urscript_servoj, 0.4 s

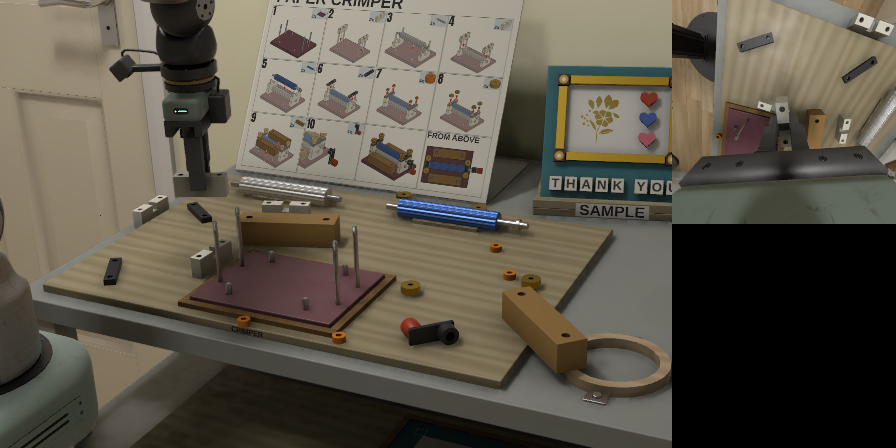R joints -4 12 -8 124 3 44 63, 437 -20 129, 1 1 -100, 93 37 1, 15. Torso joints 470. Camera -659 -831 611, 81 45 -38, 47 -88 -5
servoj([-0.0736, 0.2141, -0.1417, 2.1573, 0.0530, 0.7647, 1.0941])
rq_move(220)
set_torso([0.470])

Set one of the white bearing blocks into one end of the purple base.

servoj([0.2057, 0.2017, -0.1521, 2.1305, 0.0499, 0.8114, 0.2193])
rq_move(230)
